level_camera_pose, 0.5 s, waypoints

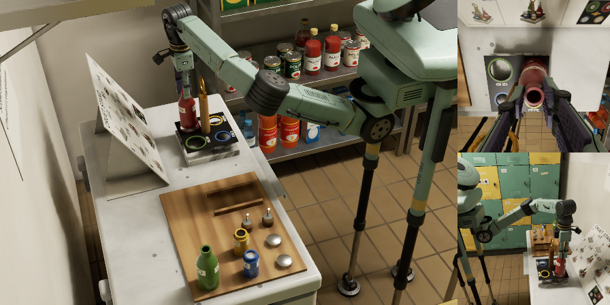R -175 980 1488, 0 100 0, -30 0 95, 25. Camera 1181, -3 64 77, 100 4 0
R456745622500600500470500595025

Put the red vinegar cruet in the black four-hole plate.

R456752622500600501470499595014
